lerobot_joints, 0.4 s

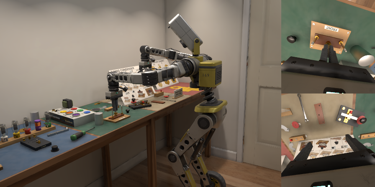R joints 100 4 -81 79 -82 102 -103, 428 47 207, 0 0 -100, 0 100 0, 110. L joints 64 84 -67 94 87 -89 6, 384 487 66, -1 0 -100, 6 100 0, 6. Torso joints 346. Base. Camera -634 1678 501, 55 -81 -21, -83 -56 -4
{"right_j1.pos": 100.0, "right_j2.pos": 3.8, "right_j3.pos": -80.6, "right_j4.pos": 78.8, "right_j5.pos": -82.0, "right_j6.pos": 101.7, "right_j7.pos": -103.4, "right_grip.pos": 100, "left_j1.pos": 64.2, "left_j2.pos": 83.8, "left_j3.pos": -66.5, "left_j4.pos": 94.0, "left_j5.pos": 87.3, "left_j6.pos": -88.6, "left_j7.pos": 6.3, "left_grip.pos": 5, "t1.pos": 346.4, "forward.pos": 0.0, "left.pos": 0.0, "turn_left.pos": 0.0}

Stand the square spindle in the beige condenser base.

{"right_j1.pos": 99.9, "right_j2.pos": 3.9, "right_j3.pos": -80.6, "right_j4.pos": 78.8, "right_j5.pos": -82.0, "right_j6.pos": 101.7, "right_j7.pos": -103.4, "right_grip.pos": 100, "left_j1.pos": 63.6, "left_j2.pos": 83.7, "left_j3.pos": -66.9, "left_j4.pos": 93.9, "left_j5.pos": 87.1, "left_j6.pos": -87.6, "left_j7.pos": 6.3, "left_grip.pos": 0, "t1.pos": 346.4, "forward.pos": 0.0, "left.pos": 0.0, "turn_left.pos": 0.0}
